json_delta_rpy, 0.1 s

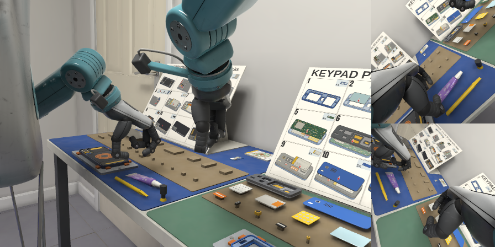R 371 -229 111, 0 0 -100, 87 49 0, 11, tips 17 27 107, 18 63 108, 6 44 74. L 346 -22 45, 1 1 -100, -100 4 -1, 20, tips 17 -22 106, 17 -69 108, 6 -44 75. Base. Camera 33 -585 252, 62 77 -19, 78 -62 4

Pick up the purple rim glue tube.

{"right": {"grip": 0.09, "middle": {"middle_x": 0.5, "middle_y": -0.1, "middle_z": 1.2}}, "left": {"position": {"x": 1.7, "y": -8.4, "z": -3.0}, "rotation": {"roll": -0.2, "pitch": -0.1, "yaw": 2.6}, "grip": 0.19, "index": {"index_x": 0.1, "index_y": 1.3, "index_z": -0.1}, "middle": {"middle_x": 0.0, "middle_y": 0.0, "middle_z": -1.6}}}
